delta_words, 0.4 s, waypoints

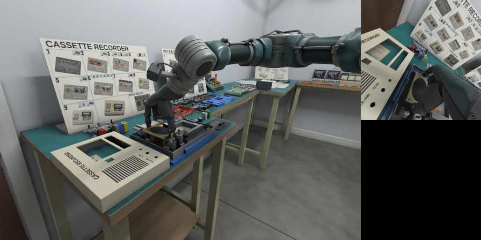R -54 197 461, 1 100 0, -75 1 66, 54, tips 16 0 124, 15 94 125, 6 45 63, -11 42 56, -22 42 51. Base. Camera 253, 1 34 94, 100 -3 0

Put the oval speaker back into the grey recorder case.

R left 1 down 3 open 8t500494500i500504500m500500500r500500500l500500500 B500500500
